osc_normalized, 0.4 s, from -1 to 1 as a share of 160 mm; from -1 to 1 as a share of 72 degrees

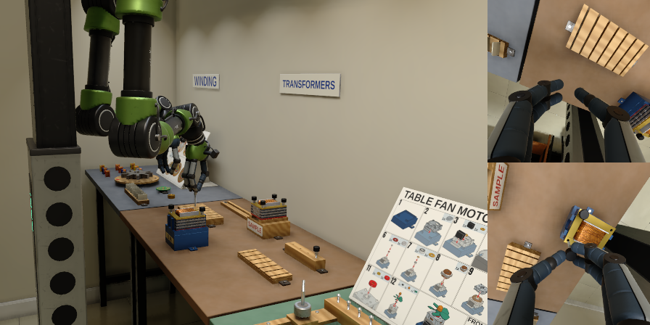R 308 33 996, -6 -5 -100, -85 -52 8, 7, tips 0 -12 144, 12 12 146, -12 12 146. L 305 321 1001, -5 -1 -100, 35 -94 -1, 17, tips 0 17 146, 12 -16 147, -12 -16 147. Base. Camera -216 -1375 1340, 43 88 -17, 90 -44 2

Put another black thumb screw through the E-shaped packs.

[0.000, -0.001, -0.013, 0.004, -0.001, 0.001, 1.00, 0.000, 0.000, 0.000, 0.000, 0.000, 0.000, 0.000, 0.000, 0.000, 0.000, 0.000, 0.000, 0.000, 0.000, 0.000, 0.73, 0.000, 0.000, 0.000, 0.000, 0.000, 0.000, 0.000, 0.000, 0.000, 0.000, 0.000, 0.000]
